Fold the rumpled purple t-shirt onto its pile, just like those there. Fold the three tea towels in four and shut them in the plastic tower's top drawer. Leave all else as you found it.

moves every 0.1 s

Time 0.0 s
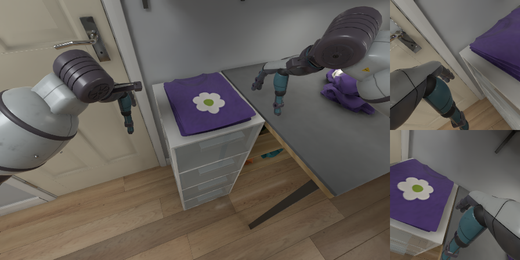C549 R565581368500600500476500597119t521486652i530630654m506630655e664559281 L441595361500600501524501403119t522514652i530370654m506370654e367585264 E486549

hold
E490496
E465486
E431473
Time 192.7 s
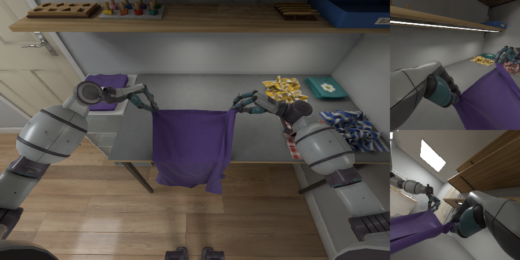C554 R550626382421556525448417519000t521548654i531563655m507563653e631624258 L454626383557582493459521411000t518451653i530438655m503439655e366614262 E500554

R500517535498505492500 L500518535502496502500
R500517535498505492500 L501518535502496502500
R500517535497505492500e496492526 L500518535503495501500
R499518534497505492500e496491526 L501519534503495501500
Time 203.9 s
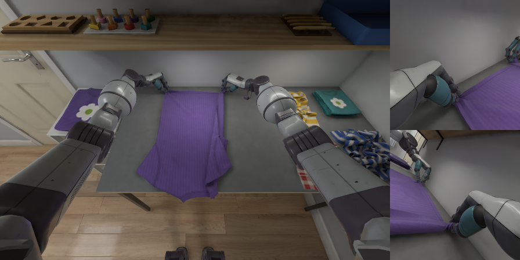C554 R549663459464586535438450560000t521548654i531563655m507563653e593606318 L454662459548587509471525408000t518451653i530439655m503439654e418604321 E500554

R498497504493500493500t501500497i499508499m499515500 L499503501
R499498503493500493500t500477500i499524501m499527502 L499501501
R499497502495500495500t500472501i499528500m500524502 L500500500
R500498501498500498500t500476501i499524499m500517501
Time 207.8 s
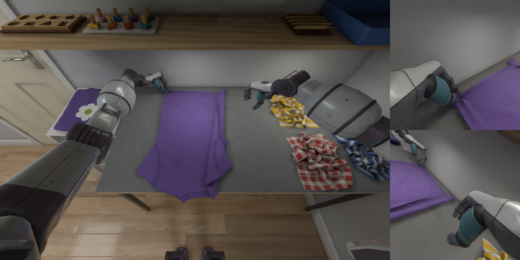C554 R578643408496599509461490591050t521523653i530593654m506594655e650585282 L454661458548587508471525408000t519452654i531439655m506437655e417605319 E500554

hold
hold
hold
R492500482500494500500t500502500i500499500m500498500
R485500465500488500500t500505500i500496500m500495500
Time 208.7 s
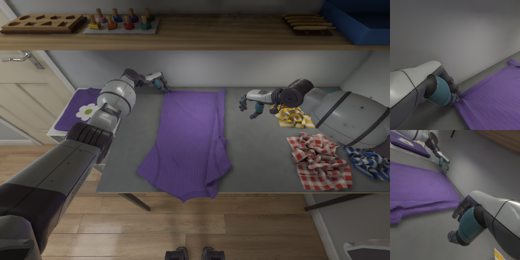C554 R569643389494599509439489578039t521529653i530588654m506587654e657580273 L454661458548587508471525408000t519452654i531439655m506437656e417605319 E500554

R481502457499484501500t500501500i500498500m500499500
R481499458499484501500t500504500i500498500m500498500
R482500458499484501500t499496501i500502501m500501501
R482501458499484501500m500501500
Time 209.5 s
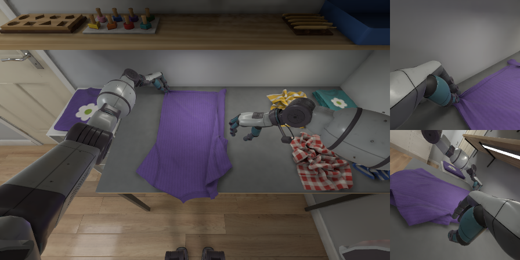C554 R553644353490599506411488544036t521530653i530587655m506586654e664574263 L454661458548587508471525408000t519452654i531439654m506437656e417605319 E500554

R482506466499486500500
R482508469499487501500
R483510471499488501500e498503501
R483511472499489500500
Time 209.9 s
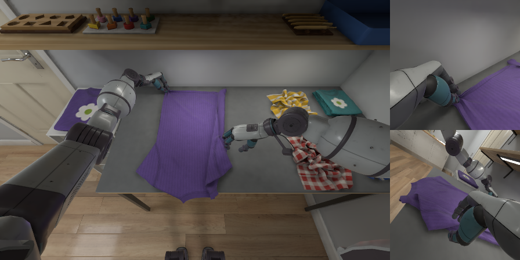C554 R546647339488599504404488526036t521530653i530587655m506586654e663576262 L454661458548587508471525408000t519452654i531439654m506437656e417605319 E500554

R483511474499489500500
R484512476499489500500
R489506486
R496501495500498500500
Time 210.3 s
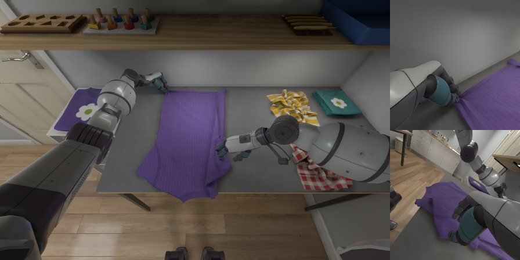C554 R540651330488599502401488512036t521530653i530587655m506586654e661579264 L454662458548587508471525408000t519452654i531439654m506437656e417605319 E500554

hold
hold
R500510501
R500519502
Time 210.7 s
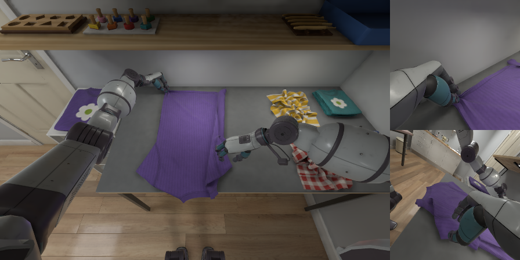C554 R540652330488599502401488512036t521530653i530587655m506586654e661580264 L454661458548587508471525408000t519452654i531439654m506437656e417605319 E500554

R500523502
R500521502
R500516501
R500511500500500500500
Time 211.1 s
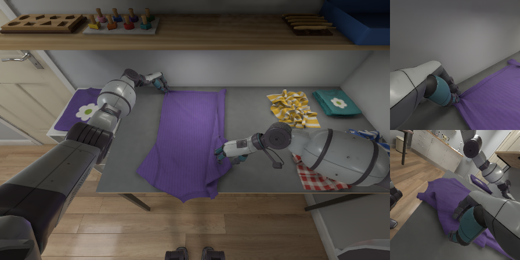C554 R540661330488599501401488512036t521530653i530587655m506586654e659584264 L454662458548587508471525408000t519452654i531439654m506437656e417605319 E500554

R500508500
R500508500
R500505500i500499500
hold
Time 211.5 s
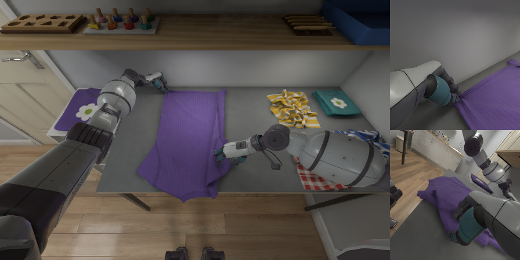C554 R539664331488599502401488512036t521530653i530587655m506586654e659585264 L454662458548587508471525408000t519452654i531439654m506437656e417605319 E500554

Rm500500501
hold
Rt500502500i500497500m500499501
Rt500505500i500494500m500496500
Rt500505500i500494500m500495500
Rt500505500i500493500m500495500
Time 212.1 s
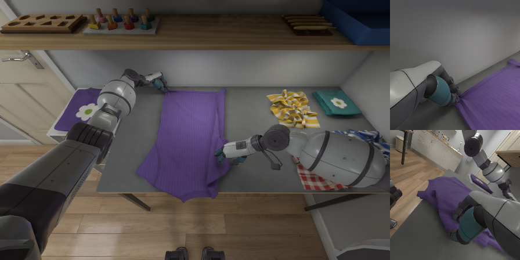C554 R539664331488599502401488512029t521534653i530583655m506583654e659585264 L454662458548587508471525408000t519452654i531439654m506437656e417605319 E500554

Rt500504500i500493499m500495500
Rt500504500i500492499m500495500
Rt500504500i500493499m500495500
Rt500505500i500494500m500495500
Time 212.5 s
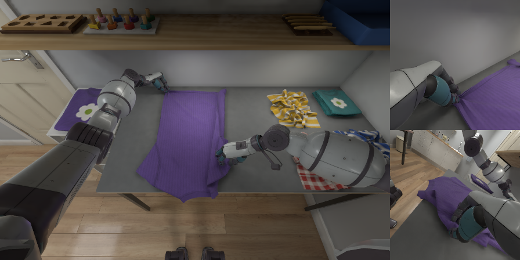C554 R539664331488599502401488512018t522538653i530575655m506577654e659585264 L454662458548587508471525408000t519452654i531439654m506437656e417605319 E500554

Rt500505500i500495500m500495500
Rt500505500i500494500m500495500
Rt500505500i500493500m500495500
Rt500505500i500493500m500495500
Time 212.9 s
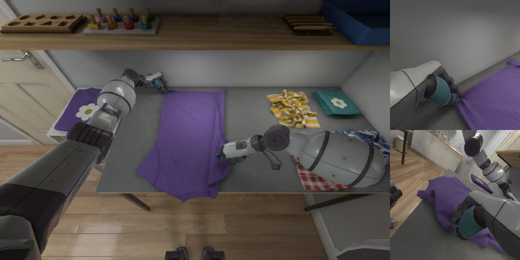C554 R539664331488599502401488512007t522544654i530571656m506572655e659585264 L454662458548587508471525408000t519452654i531439654m506437656e417605319 E500554

Rt499505500i500492499m500494500
Rt499506499i500491498m500494499
Rt500507499m500494499
Rt500503499i500496499m500494499
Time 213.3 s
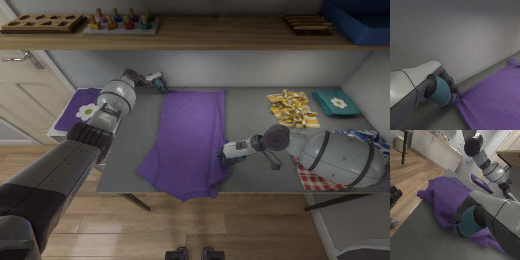C554 R539664331488599502401488512000t521546654i530565656m506567655e659585264 L454662458548587508471525408000t519452654i531439654m506437656e417605319 E500554

Rt501509497i499492497m500497498
Rt502525491i499482493m501492496
Rt504538484i498474488m501488494
Rt505542480i498471486m501487493
hold
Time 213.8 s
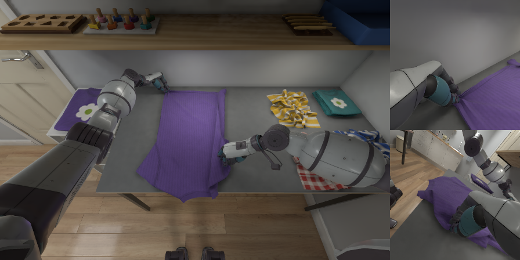C554 R539664331488599502401488512000t520548654i530564655m506564654e659585264 L454662458548587508471525408000t519452654i531439654m506437656e417605319 E500554

Rt506540481
Ri498472486m501488494
hold
R501502500
hold
R500503500
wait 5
R502497500
R504492499
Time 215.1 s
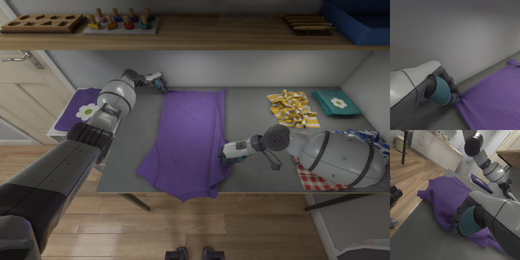C554 R540663330488599502401488512000t520548654i530563655m506564654e659585264 L454662458548587508471525408000t519452654i531439654m506437656e417605319 E500554

R505489499
R504487499
R504487499
R504488499
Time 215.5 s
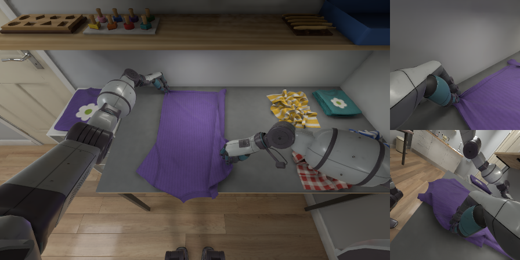C554 R542658330488599502401488512000t520548654i530563655m506564654e661582262 L454661458548587508471525408000t519452654i531439654m506437656e417605319 E500554

R504488499
R504488499
R502492500
hold
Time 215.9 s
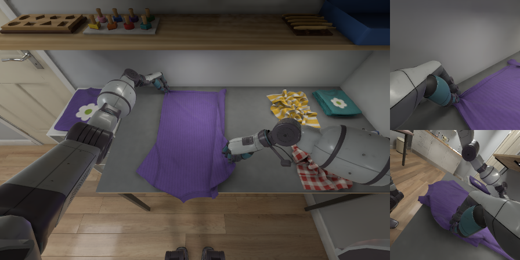C554 R543654330488599502401488512000t520548654i530563655m506564654e662579262 L454661458548587508471525408000t519452654i531439654m506437656e417605319 E500554

hold
hold
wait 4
R500501501
hold
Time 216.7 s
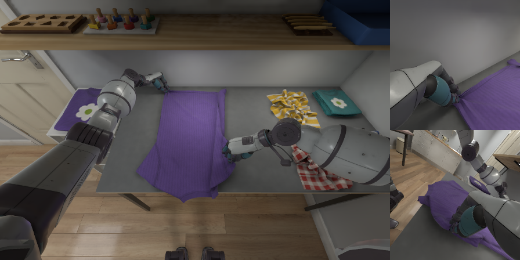C554 R543654330488599501401488512000t520548654i530563655m506564654e662579262 L454661458548587508471525408000t519452654i531439654m506437656e417605319 E500554

R500500500
hold
hold
R509500499
R518500498
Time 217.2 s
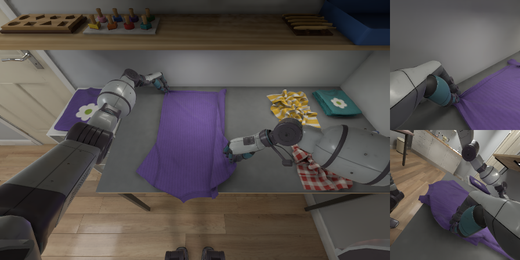C554 R545654329488599502401488512000t520548654i530563655m506564654e663578261 L454662458548587508471525408000t519452654i531439654m506437656e417605319 E500554

R523500498
R523500498
R523500497e509483489
R522500497e508483490
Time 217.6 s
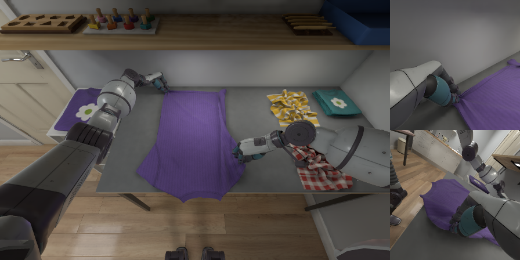C554 R555653329488599502401488512000t520548654i530563655m506564654e667572256 L454661458548587508471525408000t519452654i531439654m506437656e417605319 E500554

R523500498
R523500498
R522500498
R522500498
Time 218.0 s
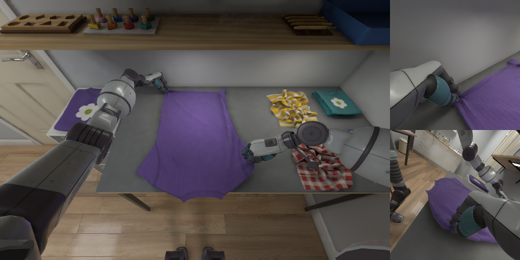C554 R565653328488599502401488512000t520548654i530563655m506564654e670565251 L454661458548587508471525408000t519452654i531439654m506437656e417605319 E500554

R522500498
R523500498
R522499498
R521500498
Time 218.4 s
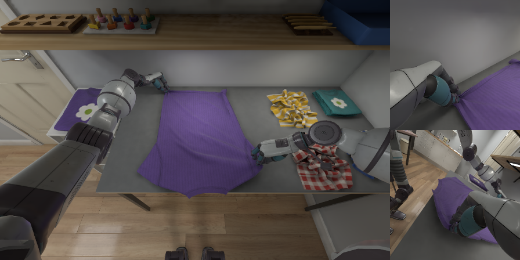C554 R574653327488599502401488512000t520548654i530563655m506564654e672560246 L454661458548587508471525408000t519452654i531439654m506437656e417605319 E500554

R514500499
hold
R500500500
hold
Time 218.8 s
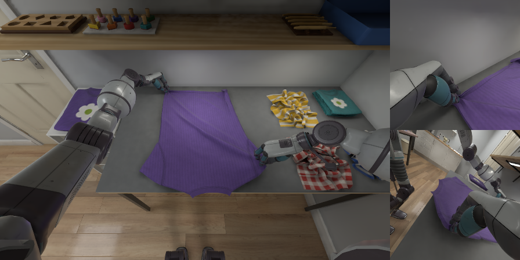C554 R577653327488599501401488512000t520548654i530563655m506564654e672558245 L454661458548587508471525408000t519452654i531439654m506437656e417605319 E500554

hold
hold
hold
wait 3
R495496503
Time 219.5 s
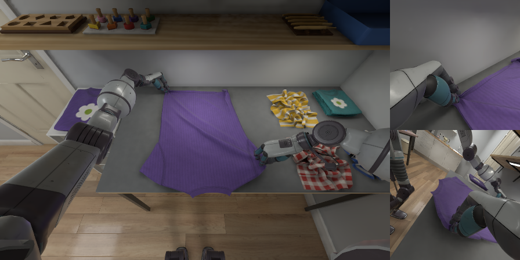C554 R576653327488599501401488512000t520548654i530563655m506564654e672558245 L454661458548587508471525408000t519452654i531439654m506437656e417605319 E500554

R489492507
R486491509
R486491509
R485491508
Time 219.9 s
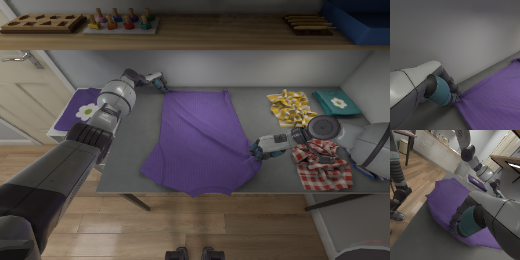C554 R571649330488599501401488512000t520548654i530563655m506564654e671561248 L454661458548587508471525408000t519452654i531439654m506437656e417605319 E500554

R485490507
R483490504
R482489503
R481489502
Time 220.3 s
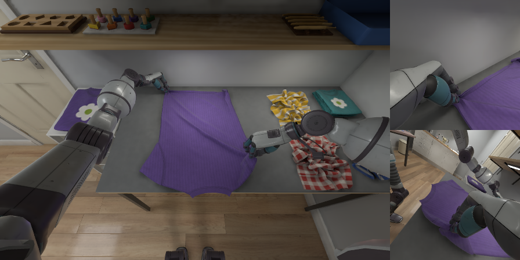C554 R563645332489599501401488512000t520548654i530563655m506564654e670564252 L454661458548587508471525408000t519452654i531439654m506437656e417605319 E500554

R480489501500500499500e496504512
R479489500
R479489500
R479492499
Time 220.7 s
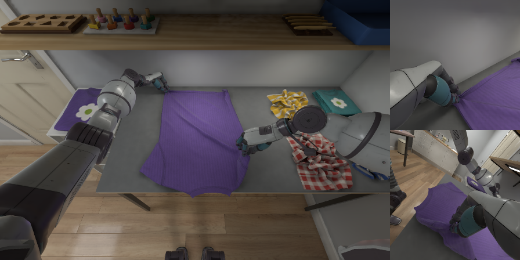C554 R554640332490599501401489512000t520548654i530563655m506564654e668567257 L454662458548587508471525408000t519452654i531439654m506437656e417605319 E500554

R479494499500500500500
R479497499
R477500499
R477503499
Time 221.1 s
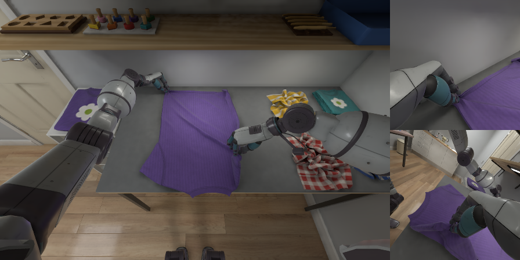C554 R545639332490599501401490512000t520548654i530563655m506564654e665572262 L454662458548587508471525408000t519452654i531439654m506437656e417605319 E500554

R477505499
R477507499
R477508499
R478509499
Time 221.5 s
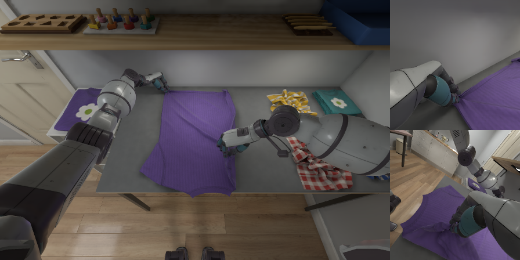C554 R535643331490599501401490512000t520548654i530563655m506564654e660579267 L454662458548587508471525408000t519452654i531439654m506437656e417605319 E500554

R479510499
R480512499
R480513499501500501500e489514510
R481514499501500502500
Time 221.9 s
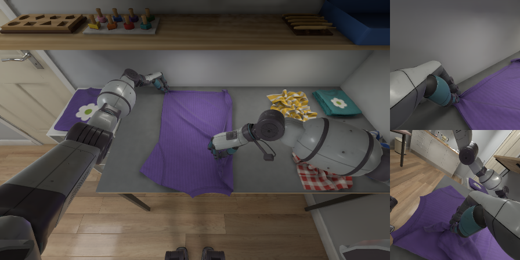C554 R526648331489599501401489512000t520548654i530563655m506564654e655586272 L454661458548587508471525408000t519452654i531439654m506437656e417605319 E500554

R482516499
R483517499500500502500
R483517500500500502500
R483517500501500502500
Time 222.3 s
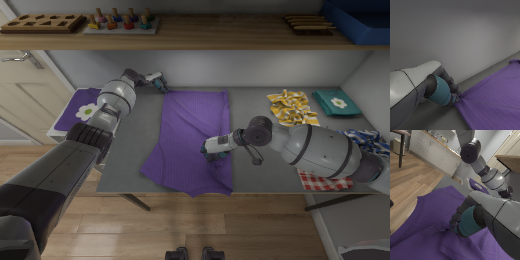C554 R519655331486599501402486512000t520548654i530563655m506564654e651592274 L454661458548587508471525408000t519452654i531439654m506437656e417605319 E500554

R484516499
R490511499500500501500
hold
hold
hold
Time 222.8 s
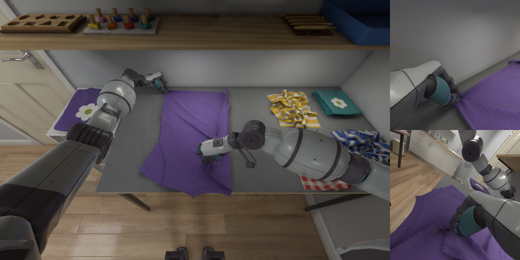C554 R515659330485599502402485512000t520548654i530563655m506564654e647597275 L454661458548587508471525408000t519452654i531439654m506437656e417605319 E500554

hold
hold
R506494501
R513488501500500499500
R517485501
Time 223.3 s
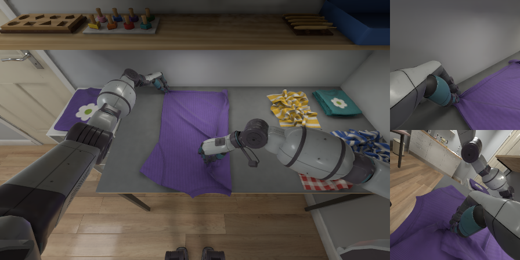C554 R518656331486599502402486512000t520548654i530563655m506564654e649594274 L454661458548587508471525408000t519452654i531439654m506437656e417605319 E500554

R517487501
R516487501
R516486501500500499500
R516486501
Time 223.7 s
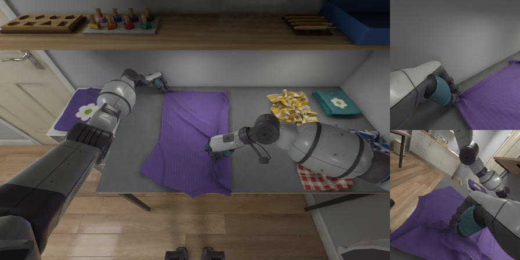C554 R525650331486599502402486512000t520548654i530563655m506564654e654588271 L454661458548587508471525408000t519452654i531439654m506437656e417605319 E500554

R517487501499500499500
R517488501499500499500
R518489501
R519491501500500499500
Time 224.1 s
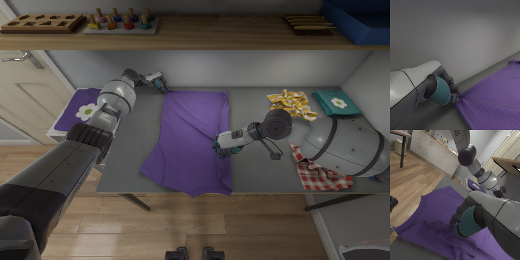C554 R533645331487599501402487512000t520548654i530563655m506564654e658582268 L454661458548587508471525408000t519452654i531439654m506437656e417605319 E500554

R521494501
R522497500
R523499501
R523499501e510483489
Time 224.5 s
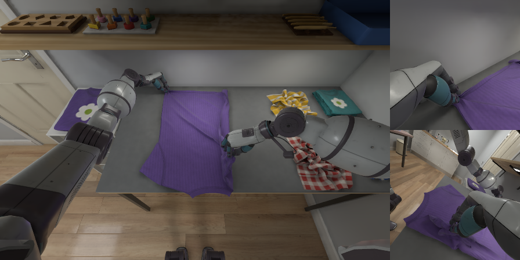C554 R542643332488599502401488512000t520548654i530563655m506564654e663576263 L454661458548587508471525408000t519452654i531439654m506437656e417605319 E500554

R523499501
R523499502
R523502501
R521504501
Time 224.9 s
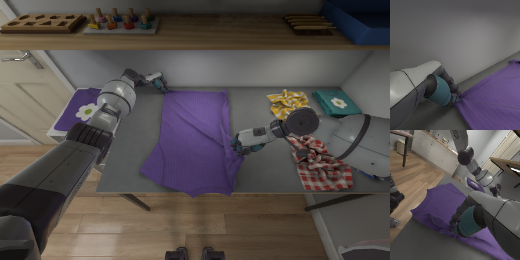C554 R552643332488599502401488512000t520548654i530563655m506564654e667570258 L454661458548587508471525408000t519452654i531439654m506437656e417605319 E500554

R520507501
R519509501
R520510501
R519510501
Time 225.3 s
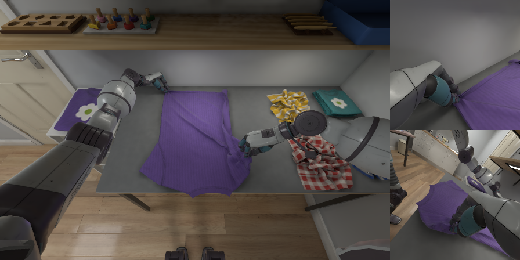C554 R560646333488599502401488512000t520548654i530563655m506564654e668567254 L454661458548587508471525408000t519452654i531439654m506437656e417605319 E500554

R518510501
R515509501
R511507500
R503504500
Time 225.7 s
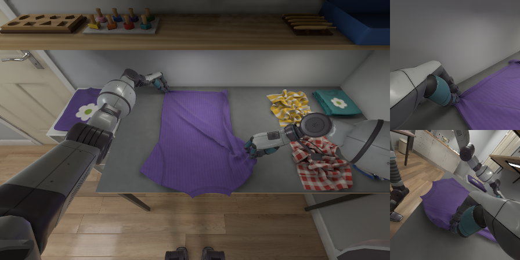C554 R567650333488599502401488512000t520548654i530563655m506564654e669565252 L454661458548587508471525408000t519452654i531439654m506437656e417605319 E500554

R494500500
R487498500
R484497499
R482497499
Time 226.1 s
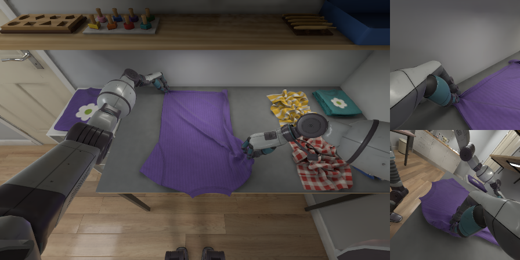C554 R562650333488599501401488512000t520548654i530563655m506564654e668567254 L454661458548587508471525408000t519452654i531439654m506437656e417605319 E500554

R481497499
R480498499
R479500499e495508511
R477501499
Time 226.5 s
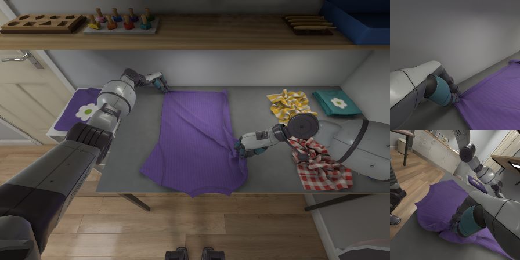C554 R554649332488599501401488512000t520548654i530563655m506564654e666571258 L454661458548587508471525408000t519452654i531439654m506437656e417605319 E500554

R477502498
R477503498
R477504498
R478507499
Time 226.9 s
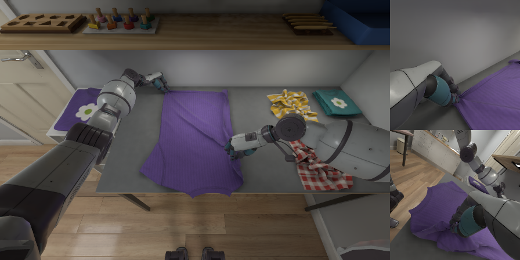C554 R544650331488599501401488512000t520548654i530563655m506564654e663577262 L454661458548587508471525408000t519452654i531439654m506437656e417605319 E500554

R479510499
R479512499
R480513499
R480513499
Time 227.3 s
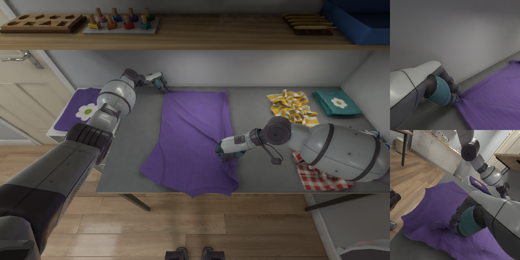C554 R535655331488599501401488512000t520548654i530563655m506564654e658584267 L454661458548587508471525408000t519452654i531439654m506437656e417605319 E500554

R481512500
R488507500
hold
hold
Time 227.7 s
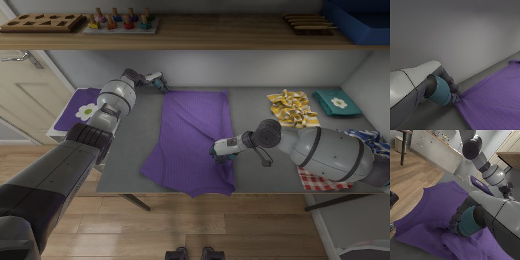C554 R530658331488599501401488512000t520548654i530563655m506564654e655589269 L454661458548587508471525408000t519452654i531439654m506437656e417605319 E500554

hold
hold
hold
R506493501
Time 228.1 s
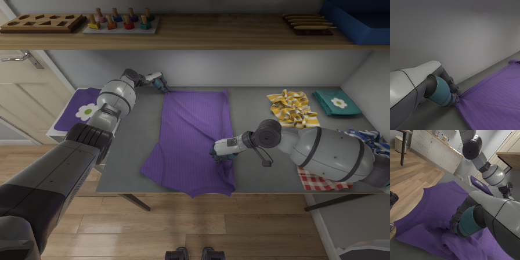C554 R530658331488599501401488512000t520548654i530563655m506564654e655589269 L454661458548587508471525408000t519452654i531439654m506437656e417605319 E500554

R513485501
R516480501
R515481501
R515482502
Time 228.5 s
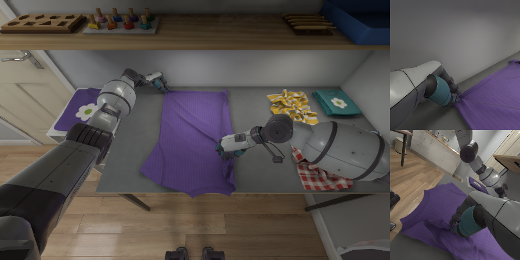C554 R536650331488599502401488512000t520548654i530563655m506564654e659583266 L454661458548587508471525408000t519452654i531439654m506437656e417605319 E500554

R515482501e510481495
R516483501
R517486501
R519491501
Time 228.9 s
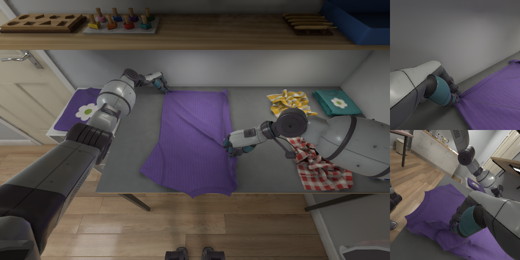C554 R544643332488599502401488512000t520548654i530563655m506564654e663575263 L454661458548587508471525408000t519452654i531439654m506437656e417605319 E500554

R521495501
R522499501
R523501502
R523501502
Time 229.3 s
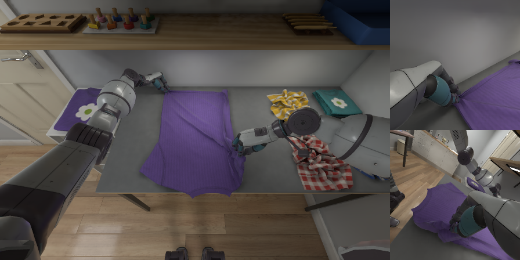C554 R553643332488599502401488512000t520548654i530563655m506564654e667570258 L454661458548587508471525408000t519452654i531439654m506437656e417605319 E500554

R523502501
R523504501
R523506501
R522508502
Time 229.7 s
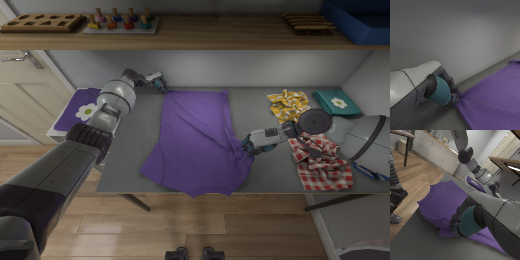C554 R563644333488599502401488512000t520548654i530563655m506564654e669565254 L454661458548587508471525408000t519452654i531439654m506437656e417605319 E500554

R522512502
R522515502
R521517501
R520517501
